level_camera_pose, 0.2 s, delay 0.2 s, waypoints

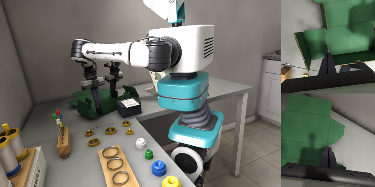R -251 393 1249, -26 93 26, 69 -1 72, 2. L -286 381 963, 11 99 -10, 69 0 72, 2. Base. Camera 441, -3 32 95, 100 9 0
R437598562474593526569499572002 L429595491511599490569500572002 B500500500

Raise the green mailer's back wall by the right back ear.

R442594557449570549569500572004 L429597491511599490569500572000 B499500500
